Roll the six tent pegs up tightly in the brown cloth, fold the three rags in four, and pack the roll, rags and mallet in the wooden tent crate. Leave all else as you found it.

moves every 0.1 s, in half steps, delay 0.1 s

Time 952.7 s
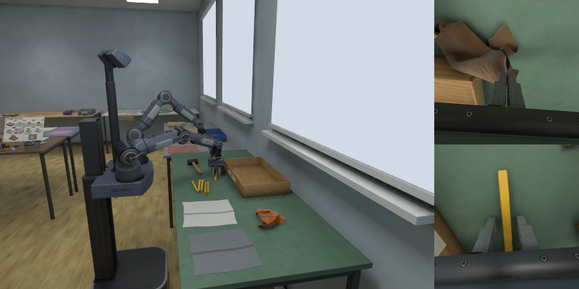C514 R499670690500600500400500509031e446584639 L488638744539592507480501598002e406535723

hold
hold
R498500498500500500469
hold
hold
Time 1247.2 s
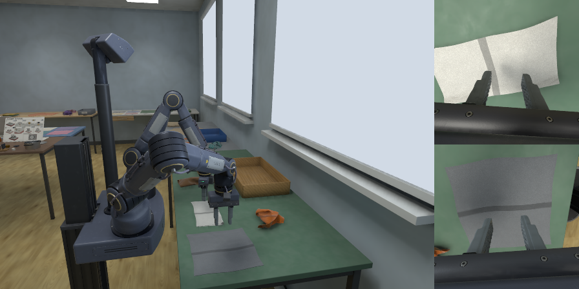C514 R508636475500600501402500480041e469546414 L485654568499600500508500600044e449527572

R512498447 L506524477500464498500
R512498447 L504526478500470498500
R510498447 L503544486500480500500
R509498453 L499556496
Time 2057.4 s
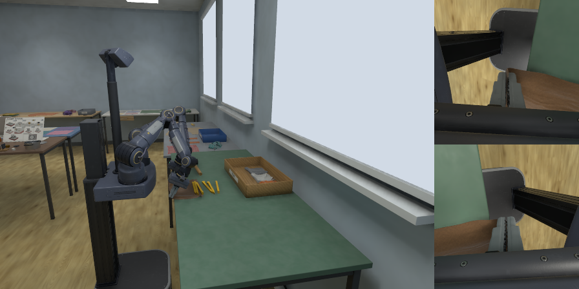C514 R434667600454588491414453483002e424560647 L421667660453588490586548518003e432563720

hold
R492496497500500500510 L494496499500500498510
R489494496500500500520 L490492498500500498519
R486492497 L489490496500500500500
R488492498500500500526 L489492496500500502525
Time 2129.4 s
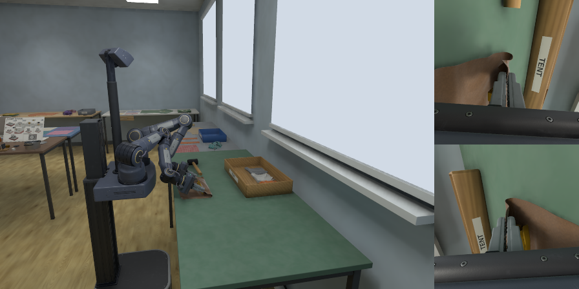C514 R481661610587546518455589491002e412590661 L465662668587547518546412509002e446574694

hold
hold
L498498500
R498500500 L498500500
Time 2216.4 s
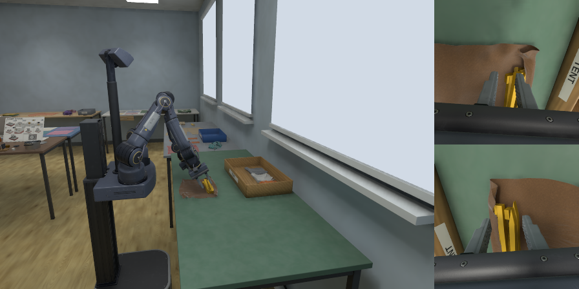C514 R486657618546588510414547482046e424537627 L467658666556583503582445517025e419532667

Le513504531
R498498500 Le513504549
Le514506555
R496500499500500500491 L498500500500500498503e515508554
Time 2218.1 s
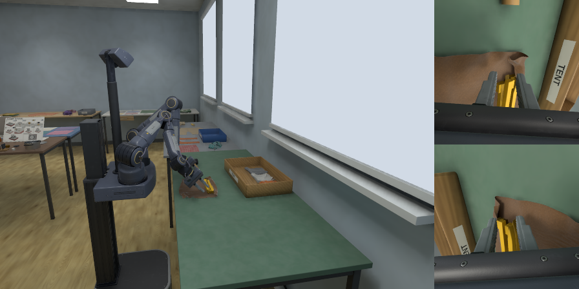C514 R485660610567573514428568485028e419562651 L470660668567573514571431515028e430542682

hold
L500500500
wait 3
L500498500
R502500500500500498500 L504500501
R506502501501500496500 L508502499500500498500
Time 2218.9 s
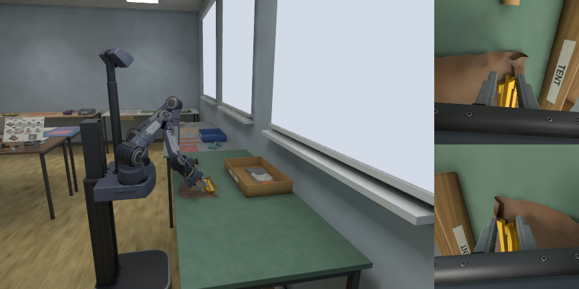C514 R485660610567573514428568485028e419562651 L470660668567573514571431515028e430542682

R508504501501500496500 L510504500501500496500
R508504501501502496500 L510504500501500496500
R508504501501500496500 L510502500503500496500
R508504501501500494500 L510502500503500496500
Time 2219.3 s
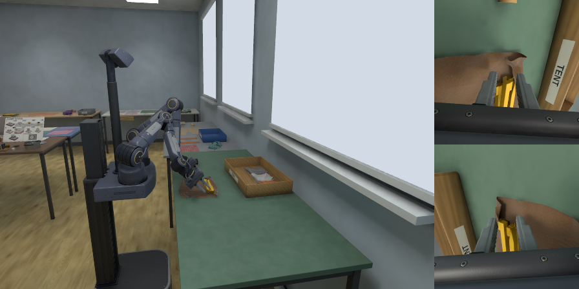C514 R487660611569571514430570485028e419565652 L473661668569571514570430515028e431543682

R508504501 L508502499501500496500
R508504501501500496500 L508504499501500496500
R508504501501500496500 L510504500501500496500
R506504501501500496500 L510504500501500496500
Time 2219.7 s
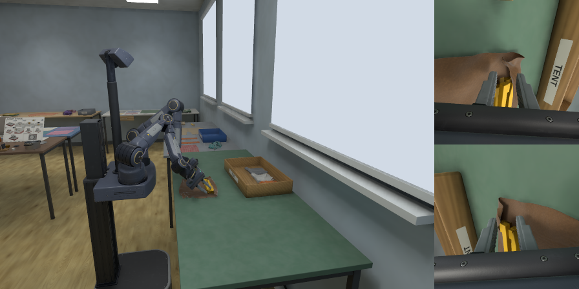C514 R489662611571569514432572486028e420568653 L475661669570569515568428514028e433545681

R506502501501500496503 L510502500501500496500
R508502501501500496500 L510502500501500496500
R508504501503500496500 L508502499501500496500
R508504501503500496500 L508504499
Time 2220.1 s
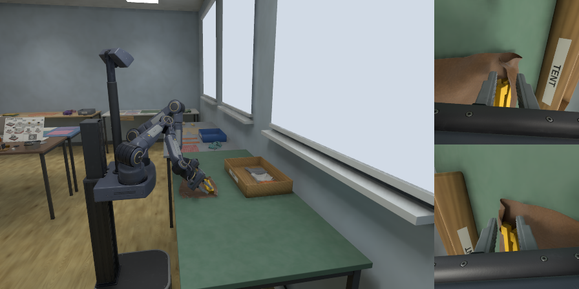C514 R491662611573567515434574486028e420571654 L478662669572567515566426514028e434547680

R506504501 L508504499500500498500
R506504501 L510504500
R506504501 L508504501
R508504501 L508506501
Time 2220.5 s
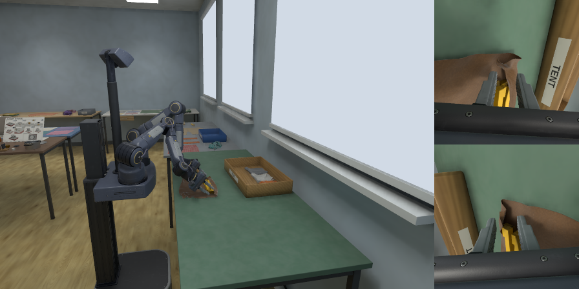C514 R492664612574566515435575487031e422573654 L480664669573566515565425514028e435549680

R508504501 L508506501
R506502501 L508504501
R506502501 L508504501
R508500501 L508502501
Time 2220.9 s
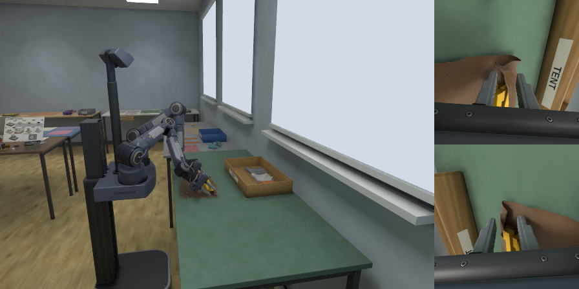C514 R494665612574566516435575487031e423573654 L482665669573566515565425514028e436550680

R510500500e504506501 L510500502
R508498499 L510498502
R508498501 L510498502
R508498501 L508498501
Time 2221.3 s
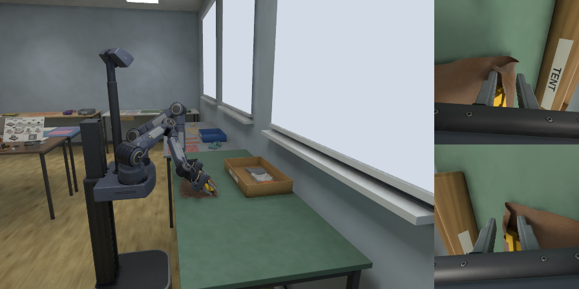C514 R496665613574566515435575487031e423574654 L484665670573566515565425514028e437551680

R508500501 L510498502
R508500501 L510498502
R508498501 L510498502
R508498501 L508498501
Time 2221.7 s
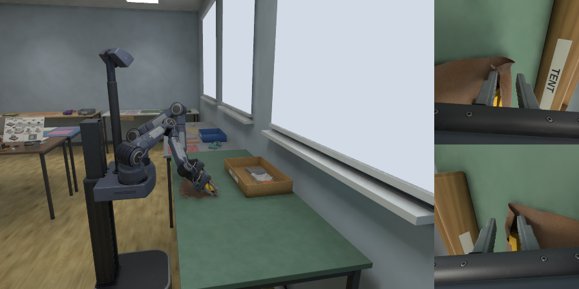C514 R499665613574566516435575487031e424574653 L487665670573566515565425513028e437551680

L506498501
Le503504507
R498498500
hold
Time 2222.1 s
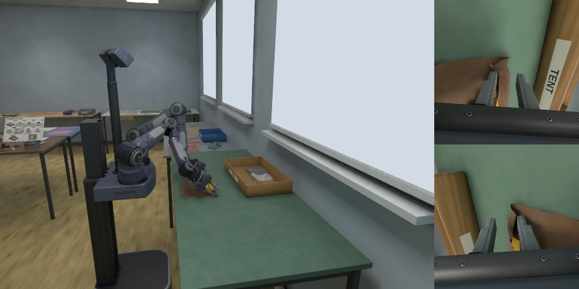C514 R500665613574566515435575487031e425574653 L488665671573566515565425514028e437551681

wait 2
L498498498
L497500495499500504500
L496500491499500506500
L496500491499500508500
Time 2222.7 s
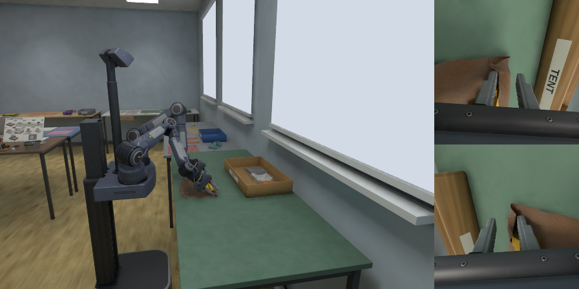C514 R500665613574566515435575487031e425574653 L488666670573567515566426514028e437551681

L499502494499500508500
L503502496498500510500
L504500499499500508500
L504498499
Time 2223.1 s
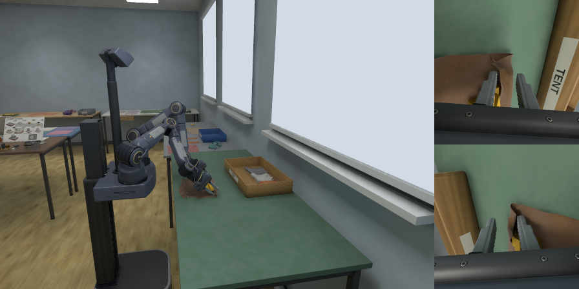C514 R500665613574566515435575487031e425574653 L488666669568572514570430515028e436549680

L504500499
L506500501
L506498501
L506498501
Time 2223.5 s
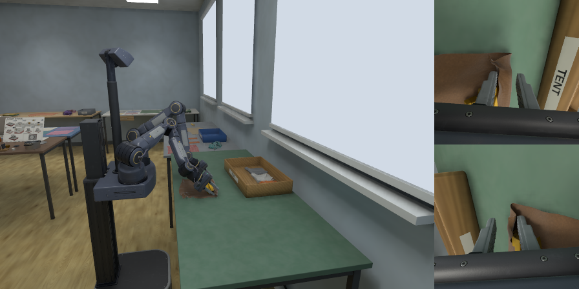C514 R500665613574566515435575487031e425574653 L490666669567573514571432515028e436549680

L506498501
hold
hold
hold
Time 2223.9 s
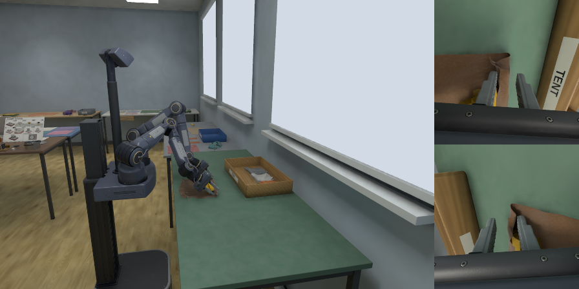C514 R500665613574566515435575487031e425574653 L491666670567573514571431515028e436549680

R498498500500500500495 L498498500500500500496
hold
hold
hold
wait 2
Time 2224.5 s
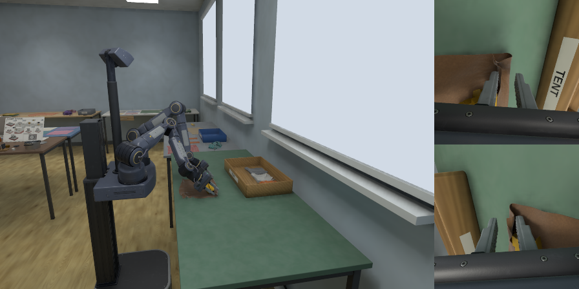C514 R500665613574566515435575487026e425573653 L491666670567573514571432515024e436549680

R498500500500500500496 L498500500500500500496
L496500499
R496502497500500500495 L494502497500500500496
R494502497 L494502497
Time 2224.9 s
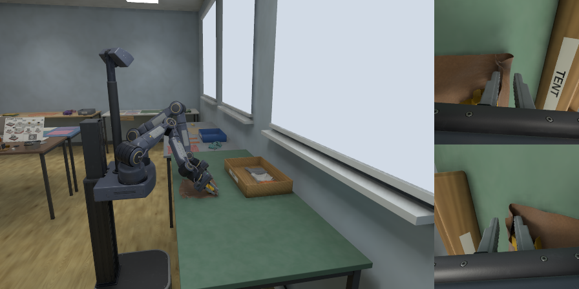C514 R500665614574566515435575487022e425574653 L491666670567573514571432515020e436549680

R494504499500500500496 L494502497500500500496
R494504499 L494502499
R496502499500500500496 L494502499500500500497
R496502497 L496502499
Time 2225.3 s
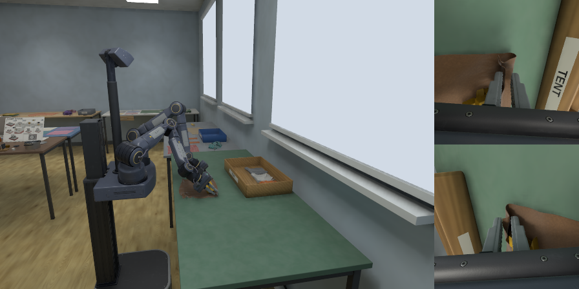C514 R499666613574566515435575487013e425575653 L490667669567573514571432515012e436549680

R494502499500500500497 L496502499
R494502499 L496502499
R496502499 L494502499500500500492
R496502497 L494502499
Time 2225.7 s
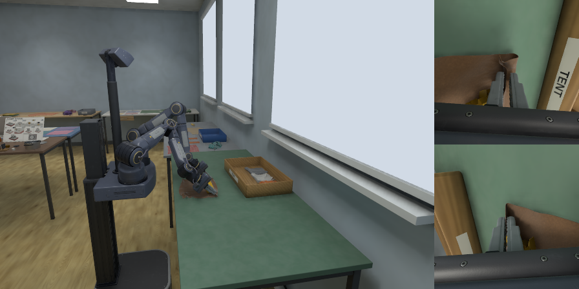C514 R498667613573566515435575487002e425575653 L489668669567573514572432515008e437550680

R494502497 L494502497
R494502499
R496502499 L496500499
L496500499
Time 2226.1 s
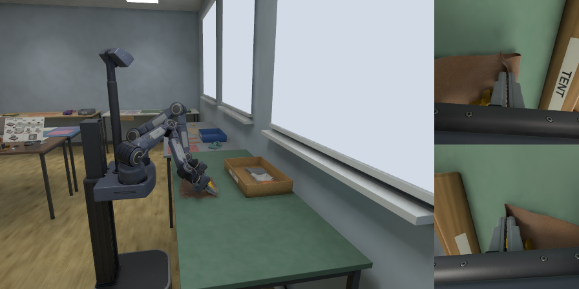C514 R498668613573566515435575487002e425576654 L489668669567573514572432515002e437551680

hold
hold
hold
R498500500500500498497
hold
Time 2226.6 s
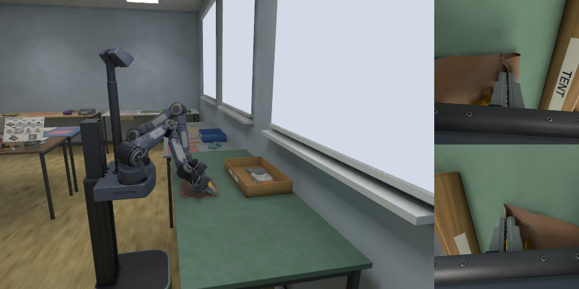C514 R498668613573566515435575487002e425576654 L488669669567573514572432515002e437551680

hold
hold
hold
hold
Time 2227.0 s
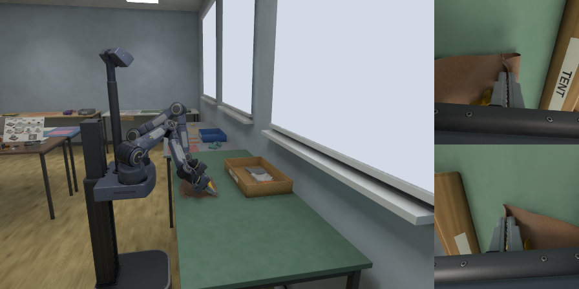C514 R497668613574566515436576487002e425577654 L488669669567573514572432515002e437551680

hold
R498496500500500502500 L498494500501500496500
R500492500 L500490500501500494500
R500490498497500504500 L500488500501500494500
R500492498 L500488500501500494500
R500492500500500502500 L500488500503500494500
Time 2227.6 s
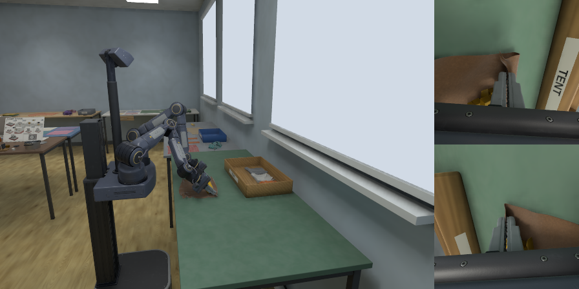C514 R498667613573567515434574486002e425575653 L488667669569571514570430515002e437550680

R500492500500500502500 L498488500503500494500e499500504
R498490500500500500500 L496488499501500494500
R498490500501500496500 L496486499501500494500
R498490500501500494500 L496486499501500494500
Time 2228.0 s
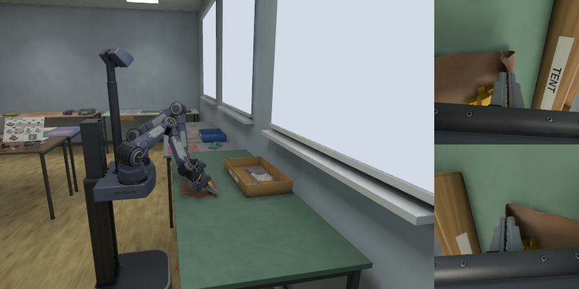C514 R498665613572568515434573486002e424572652 L488665669572568515567427514002e436550680

R498490498501500494500 L494488499501500494500
R498490498501500494500 L494488499501500494500
R496492499501500496500 L494488497501500494500
R496492499501500494500 L492490497501500494500
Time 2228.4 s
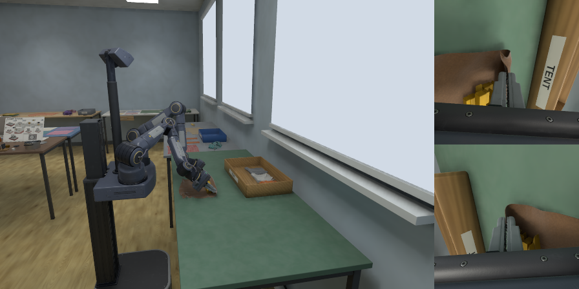C514 R498664613575565515437576486002e423573653 L488662669574565516564424513002e436549680

R496492499501500494500 L490492498501500492500
R494494499501500494500 L490494498501500492500
R494494499501500494500 L491494496501500494500
R494496499501500492500 L489494496501500494500e504508501
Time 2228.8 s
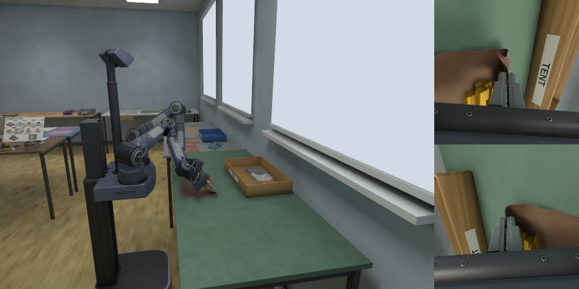C514 R497662613577562515440579487002e422575655 L486661669578561516560421512002e436550679

R494494497503500492500 L488494498501500494500e506510509
R494496497503500494500 L488498498501500494500e509514516
R494498497501500496500 L488498498503500494500e508514512
R494498499501500496500 L488500498501500494500
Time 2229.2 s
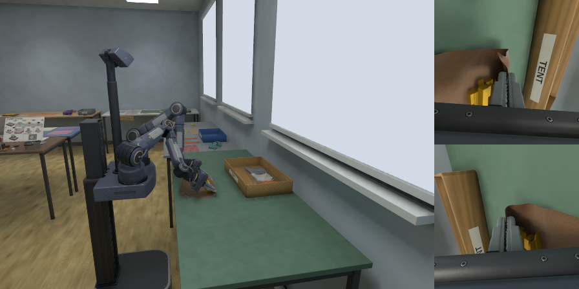C514 R496661613580558516443581488002e421577656 L484660668580558517557418512002e437551681

R494496499501500494500 L488498498501500496500
R494498499501500494500 L489500496501500496500e508512501
R496498499501500496500 L489500496501500496500e509514506
L492500499501500496500e507512507
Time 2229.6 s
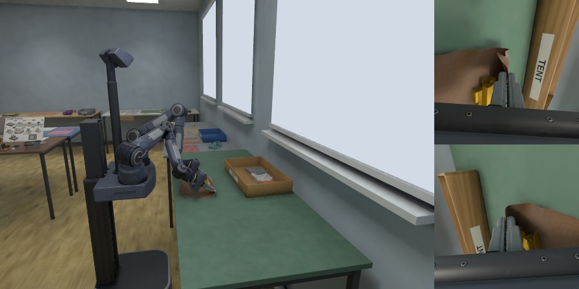C514 R495661612582555517446583489002e420580657 L482660668582555517554416511002e438553681

R498498498500500498500 L496498499
hold
hold
R498500500
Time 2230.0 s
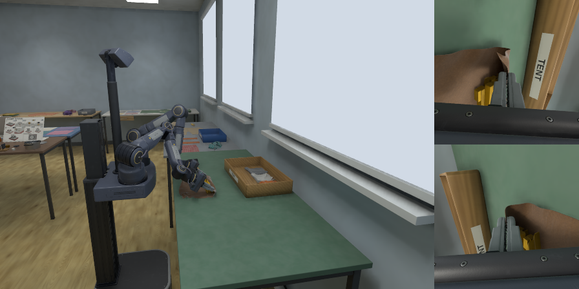C514 R495661612582554517447584489002e420581657 L481660668583554517553416511002e439555682

hold
R498498498 L498498502
hold
R497498495 L497498504
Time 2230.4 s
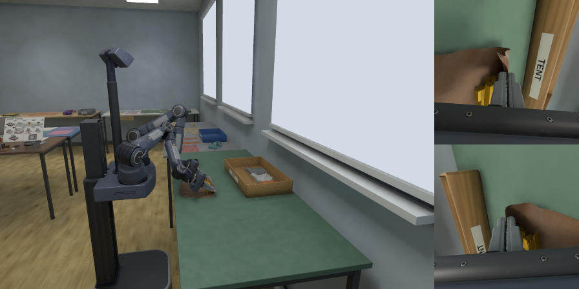C514 R495661612582554517447584489002e420581657 L481660668583554517553416511002e439555682

R497498495
R499496496 L497498504
R499496496 L498498502500500502500
hold
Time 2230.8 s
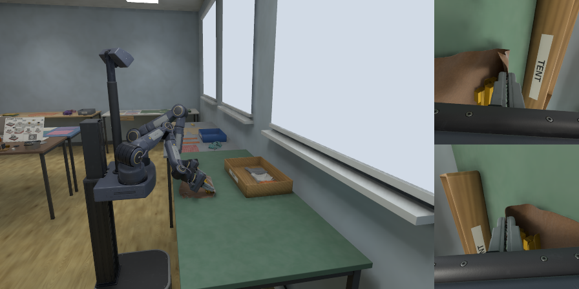C514 R495661612582554517447584489002e420581657 L481660668583554517553416511002e439555682

hold
L498498500
hold
hold
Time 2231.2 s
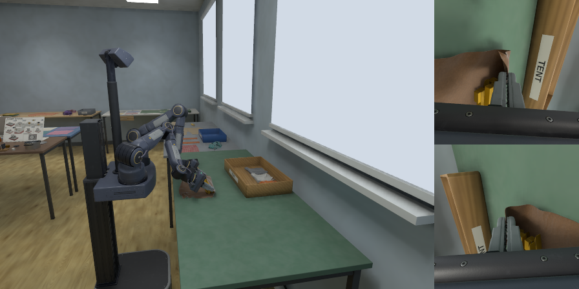C514 R495661611582554517447584489002e420581657 L481660669582555517553416511002e439554683

hold
L498498500500500498500
R496500499502500498500 L496500499501500496500e507510505
R494502499503500496500 L492502497501500494500e512518510
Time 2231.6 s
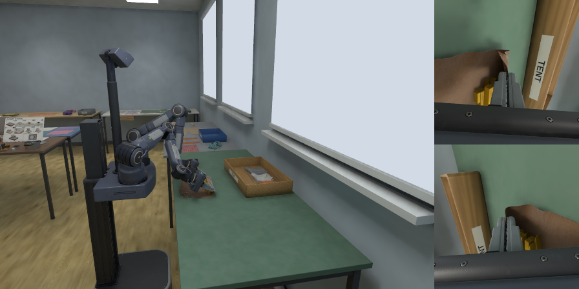C514 R495661611582554517447584489002e420581657 L481660669582554517553416511002e439554683

R494502497501500494500 L492502497501500494500e512522512
R494502497501500494500 L492502499501500494500e510522510
R494502499501500494500 L492500499501500494500e508518501
R494502499501500494500 L492500497501500494500e509518498
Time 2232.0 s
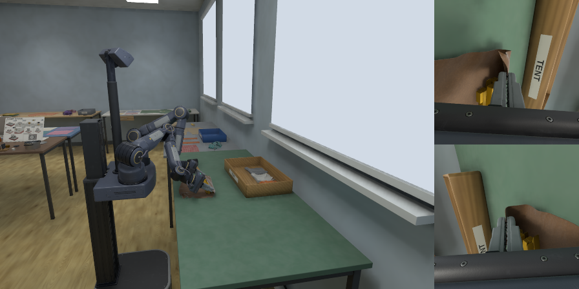C514 R494661611584551518450586490002e420584657 L480661668584551518550414510002e441558685

R496502499501500494500 L492504497501500494500e510522502
R496502497501500494500 L492506499501500494500e511526506
R496504499501500494500 L492506499501500494500e510524502
R494504499501500494500 L494504499501500494500e509520496
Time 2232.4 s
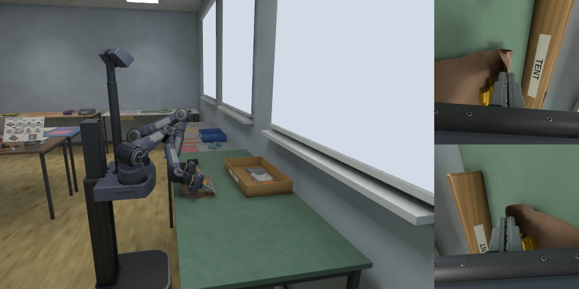C514 R494662611586548518453588491002e419587658 L478662668586547518546412510002e443562685

R496504499501500494500 L494504499501500494500e508520491
R496504497501500494500 L494504499501500494500e507520493
L496502499
hold
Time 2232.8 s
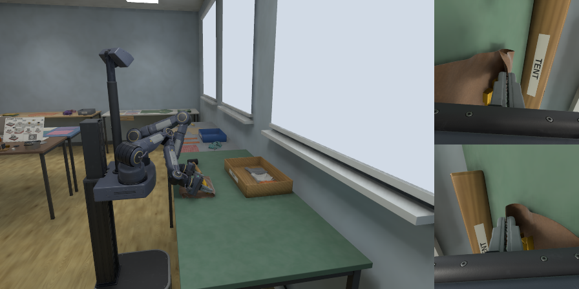C514 R493663611588544518457590491002e419591659 L477663668588544518543410509002e445566684

hold
hold
hold
hold
hold
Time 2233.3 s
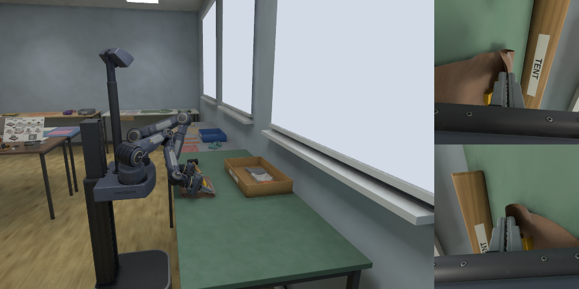C514 R493663611588544518457590491002e419592659 L477663668588543518542410509002e445567684

hold
hold
hold
hold
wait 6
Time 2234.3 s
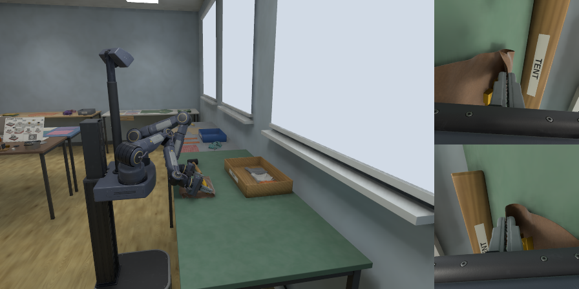C514 R493663611588544518457590491002e419592659 L477663668588543518542410509002e445567684

hold
hold
hold
hold
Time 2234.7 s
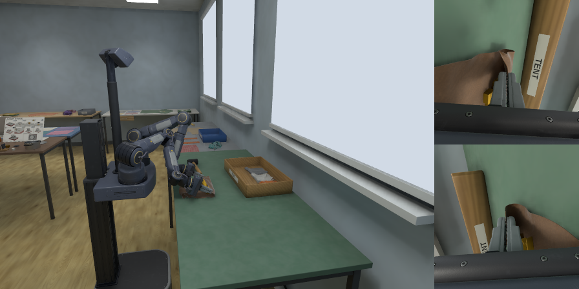C514 R493663611588544518457590491002e419592659 L477663668588543518542410509002e445567684

hold
R498498500500500500510 L498500498502500500510
R498498500500500500508 L498500498502500500508
hold
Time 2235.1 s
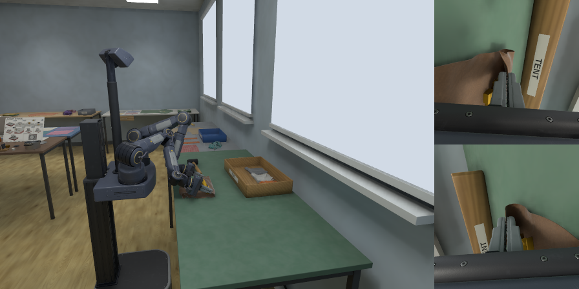C514 R493663611588544518457590491002e419591659 L477663668588543518543410509002e445567684

L498498500
hold
hold
R498500498500500500505 L498498500500500498506
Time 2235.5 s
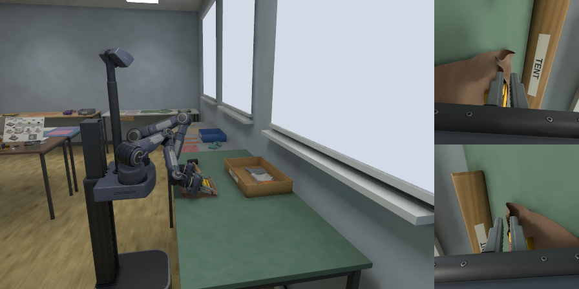C514 R493663611588544518457590491010e419591659 L477663668588543519543410509009e445567684

hold
hold
hold
R498498500
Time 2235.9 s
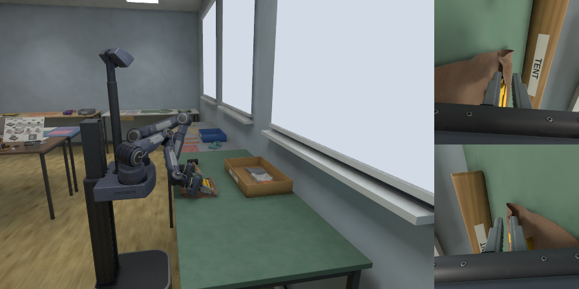C514 R493664611588544518457590491012e419592659 L477663668588543519542410509015e445567683

hold
hold
R492498499 L492498499e502504511
R486498497 L486498497e503508517
R482496497 L482496497e503510517
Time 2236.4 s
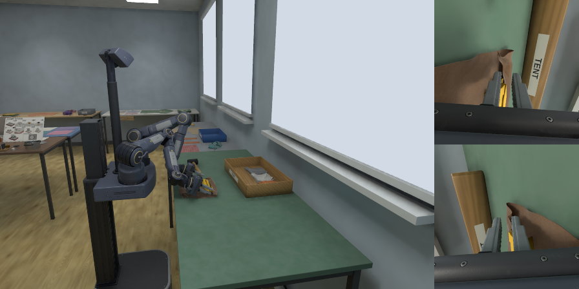C514 R493663611588544518457590491015e419591659 L477663668588543519542410509015e445568684

R481496494 L481494494500500500500e502510513
R481494494 L481494494e502506509
R482494497 L483494495
R488494498 L488496498
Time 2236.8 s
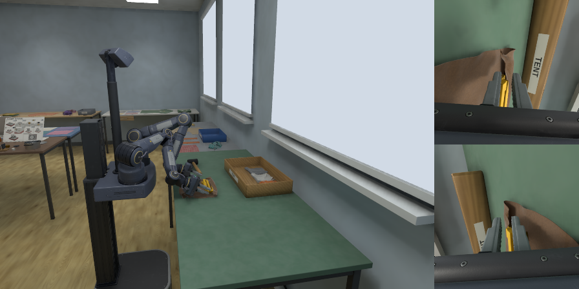C514 R489663610588544518457590491015e417592660 L473662667588543519542410509015e446569687

L494498499
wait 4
R498500500
hold
hold
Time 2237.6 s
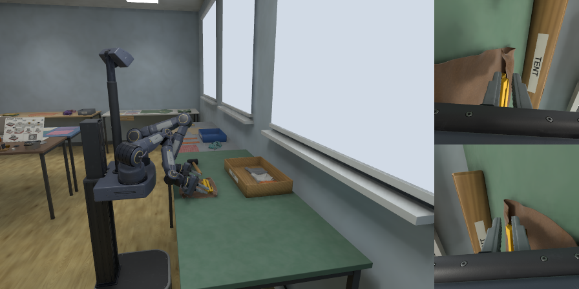C514 R488662610588544518457590491015e417591660 L472662667588543519542410509015e446570686

hold
R490492498498500512505 L492492499498500512504
R480484496496500524509e497436493 L486484499493500525508
R472478495495500528500e494420489 L484478499493500529500
R471478493495500530506e495414483 L482480499495500530512
